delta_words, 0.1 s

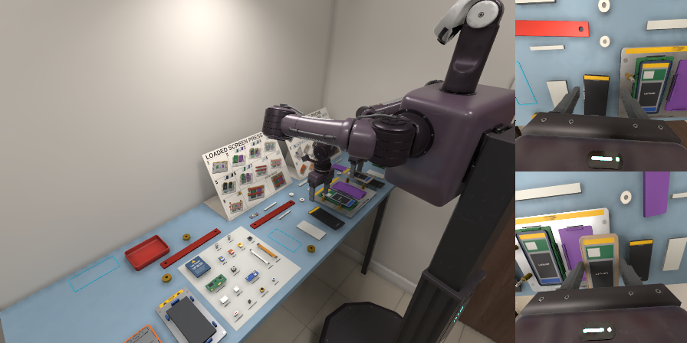R 466 684 1131, 0 100 0, 71 0 70, 64. L 253 682 948, 0 100 0, 79 0 61, 79. Base. Camera 774, -1 51 86, 100 1 0

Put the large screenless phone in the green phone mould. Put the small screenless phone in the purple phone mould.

R left 30 down 10 near 24 tipaway 0 close 8 L left 36 down 1 near 29 cw 2 B500500500
